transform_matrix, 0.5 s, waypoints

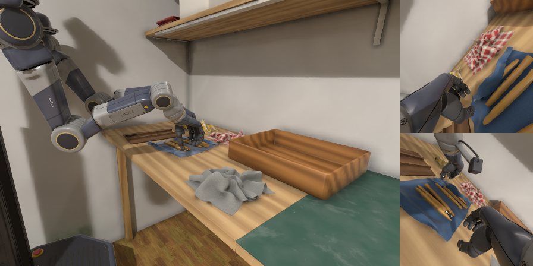R 534 -194 815, 9 5 -99, 89 44 11, 34, tips 15 22 124, 21 71 125, 4 71 125, -12 71 122, -28 74 109. L 635 35 801, 8 22 -97, -99 -12 -11, 28, tips 15 -25 124, 21 -68 125, 4 -69 125, -12 -69 122, -28 -71 109. Base. Camera 226 -893 1070, 44 86 -27, 89 -46 1
right matrix: -0.442 0.892 0.094 0.534 0.897 0.440 0.048 -0.194 0.002 0.105 -0.994 0.815; gripper: 0.034; thumb: 0.015 0.022 0.124; index: 0.021 0.071 0.125; middle: 0.004 0.071 0.125; ring: -0.012 0.071 0.122; little: -0.028 0.074 0.109
left matrix: 0.139 -0.987 0.080 0.635 -0.969 -0.119 0.218 0.035 -0.206 -0.107 -0.973 0.801; gripper: 0.028; thumb: 0.015 -0.025 0.124; index: 0.021 -0.068 0.125; middle: 0.004 -0.069 0.125; ring: -0.012 -0.069 0.122; little: -0.028 -0.071 0.109
base: 0.000 0.000 0.000

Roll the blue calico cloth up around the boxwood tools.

right matrix: -0.442 0.892 0.094 0.534 0.897 0.439 0.048 -0.194 0.002 0.106 -0.994 0.815; thumb: 0.015 0.021 0.124; middle: 0.004 0.072 0.125
left matrix: -0.029 -0.995 0.093 0.631 -1.000 0.028 -0.008 0.068 0.005 -0.093 -0.996 0.839; gripper: 0.032; thumb: 0.015 -0.023 0.124; index: 0.021 -0.070 0.125; middle: 0.004 -0.071 0.125; ring: -0.012 -0.071 0.122; little: -0.028 -0.073 0.109
